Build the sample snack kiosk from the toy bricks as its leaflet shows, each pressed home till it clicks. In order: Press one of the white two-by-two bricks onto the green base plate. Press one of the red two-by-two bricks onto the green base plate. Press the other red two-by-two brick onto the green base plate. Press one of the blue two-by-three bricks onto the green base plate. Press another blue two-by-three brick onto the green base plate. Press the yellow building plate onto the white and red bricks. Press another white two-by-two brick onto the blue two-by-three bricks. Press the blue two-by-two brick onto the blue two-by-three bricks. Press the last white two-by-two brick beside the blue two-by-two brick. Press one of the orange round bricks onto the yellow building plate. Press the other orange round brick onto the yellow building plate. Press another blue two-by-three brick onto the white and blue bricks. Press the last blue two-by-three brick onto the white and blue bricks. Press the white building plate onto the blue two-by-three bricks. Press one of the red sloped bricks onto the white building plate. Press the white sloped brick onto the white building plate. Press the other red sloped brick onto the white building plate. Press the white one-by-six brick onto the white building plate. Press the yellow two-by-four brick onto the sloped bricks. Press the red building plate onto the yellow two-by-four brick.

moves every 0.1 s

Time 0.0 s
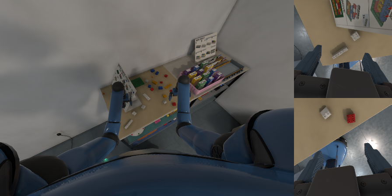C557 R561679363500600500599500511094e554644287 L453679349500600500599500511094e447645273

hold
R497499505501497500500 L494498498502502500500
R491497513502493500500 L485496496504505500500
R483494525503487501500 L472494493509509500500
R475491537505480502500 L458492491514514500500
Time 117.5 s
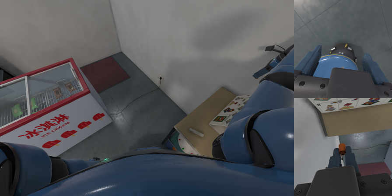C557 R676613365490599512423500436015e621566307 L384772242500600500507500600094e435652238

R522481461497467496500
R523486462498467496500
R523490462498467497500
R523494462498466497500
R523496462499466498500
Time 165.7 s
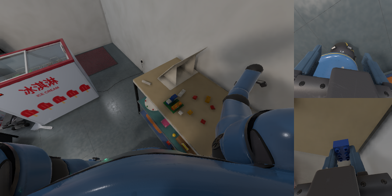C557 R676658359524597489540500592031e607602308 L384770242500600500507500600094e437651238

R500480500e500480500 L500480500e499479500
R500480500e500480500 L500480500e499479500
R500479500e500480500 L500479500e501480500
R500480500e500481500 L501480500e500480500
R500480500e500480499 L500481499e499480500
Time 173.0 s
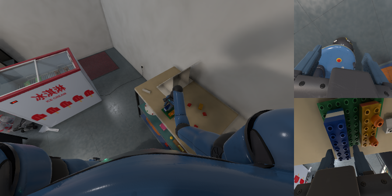C557 R546705356479596484559500420045e553645286 L384772242500600500507500600094e435652239

hold
hold
R500500500
hold
hold
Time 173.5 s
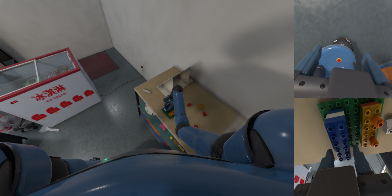C557 R546705356479596484559500420045e553645286 L384772242500600500507500600094e435652239

R500491501501500500495
R501480502501499499500
R505470504501498498500
R510466507502498497500
R519475514503497496500
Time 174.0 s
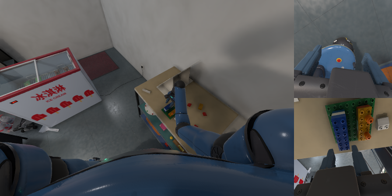C557 R549692359483598487561501421040e554644287 L384772242500600500507500600094e435652239

R528489521503496495500
R536501528504495494500
R540510532505494494500
R541516532506494494500
R540520531506494494500
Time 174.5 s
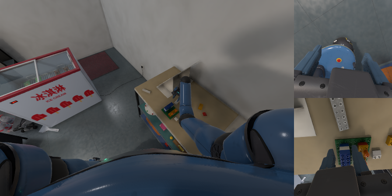C557 R567695373493600493568500427040e559638297 L384772241500600500507500600094e435652238

R535525527505495495500
R528528522505496496500
R517527514504497497500
R507522506502498498500
R502512502
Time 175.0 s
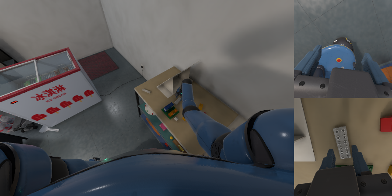C557 R580709382499600499573500432040e564630307 L384772241500600500507500600094e435652238

R500504500501500499500
hold
hold
R499506500500500500490
R499512500
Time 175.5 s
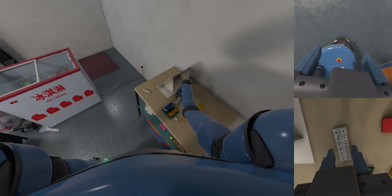C557 R580711383500600500573500432040e564630308 L384772242500600500507500600094e435652239

R499513501
R500511501
R500508500
R500506499
R500505500
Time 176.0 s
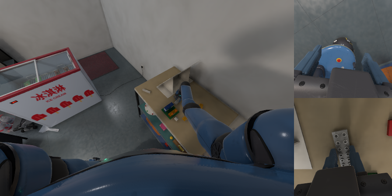C557 R580717383500600500573500432030e564628310 L384772242500600500507500600094e435652238

R500505500
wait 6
R500501499
hold
hold
R500501499500500501484
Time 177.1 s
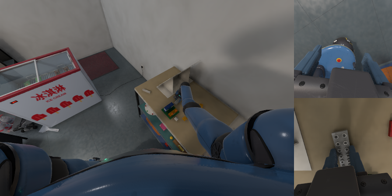C557 R580718383500600500573500432030e564627311 L384772242500600500507500600094e435652238

hold
R500501499500500500500
hold
hold
hold
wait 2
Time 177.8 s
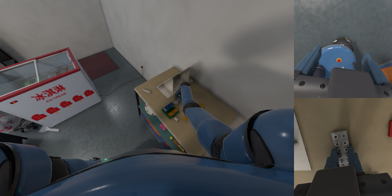C557 R580717383500600500573500432025e564627311 L384772242500600500507500600094e435652239

R499493500
R499483499
R499471499500501500500
R496463496499502500500
R487462489499503501500
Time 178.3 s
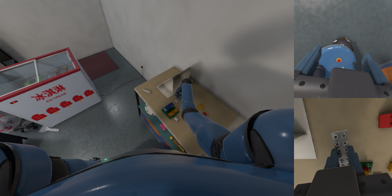C557 R578704381500600500572500431025e563632305 L384772242500600500507500600094e435652238

R478466482499504501500
R471473477499505500500
R467480474499506500500
R464487472500507500500
R464493472500507500500
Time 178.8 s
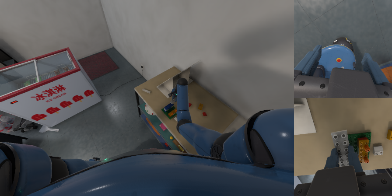C557 R561692368500600500564500423025e555642290 L384772242500600500507500600094e435652238

R468501475500506500500
R474507480500504500500
R484513488500503500500
R493515495
R498510498
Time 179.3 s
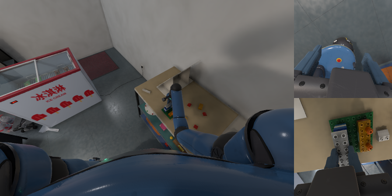C557 R552697361500600500559500420025e551646281 L384772242500600500507500600094e435652239

L500500500
hold
hold
hold
hold
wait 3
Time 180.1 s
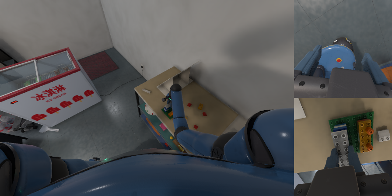C557 R552698360500600500559500420025e551647281 L384772242500600500507500600094e435652238

R500502500
R500504499
R500502499
R501498500
R501500500
